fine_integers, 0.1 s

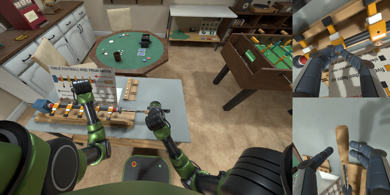R 440 -29 902, 35 -1 -94, -94 2 -35, 37, tips 0 -27 146, 12 27 146, -12 27 146. L 456 395 913, -4 -6 -100, 51 86 -8, 0, tips 0 6 145, 12 -3 145, -12 -13 148. Base. Camera 104 5 1543, 57 4 -82, 6 -100 0
43954,-2872,90178,-20077,20466,-3762,3680,0,-2722,14597,1151,2676,14633,-1151,2659,14639,45578,39455,91309,-8286,-30058,1140,0,0,553,14456,1151,-310,14454,-1152,-1283,14823,0,0,0

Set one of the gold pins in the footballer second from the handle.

43980,-2860,90165,-20072,20463,-3752,3655,0,-2659,14594,1152,2694,14630,-1151,2676,14635,45574,39512,90919,-8287,-30057,1136,0,0,-230,14122,1152,-229,14403,-1151,-61,14358,4,-16,-2
